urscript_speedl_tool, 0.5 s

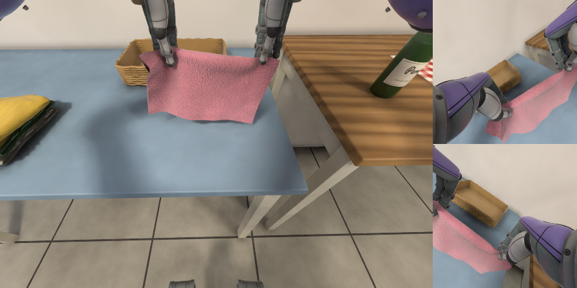R 88 139 328, -5 100 0, -7 0 100, 0, tips 16 36 125, 22 49 125, 2 46 124, -12 47 122. L -83 139 324, 9 100 -1, -9 0 -100, 1, tips 14 -33 125, 17 -49 125, 3 -49 126, -13 -47 121. Base. Head 0 52. Camera 326, 0 79 62, 100 0 0

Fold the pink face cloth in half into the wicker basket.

speedl(in_tool([0.001, 0.015, -0.042, -0.04, 0.00, -0.01]), a=5) # right
rq_move(255) # right
set_thumb([0.000, 0.000, 0.000]) # right
set_index([0.000, 0.000, 0.000]) # right
set_middle([0.000, 0.000, 0.000]) # right
set_ring([0.000, 0.000, 0.000]) # right
speedl(in_tool([0.001, -0.014, -0.037, 0.04, -0.01, 0.00]), a=5) # left
rq_move(255) # left
set_thumb([0.000, 0.000, 0.000]) # left
set_index([0.000, 0.000, 0.000]) # left
set_middle([0.000, 0.000, 0.000]) # left
set_ring([0.000, 0.000, 0.000]) # left
set_base([0.000, 0.000, 0.000])
set_head([0.00, 0.00])
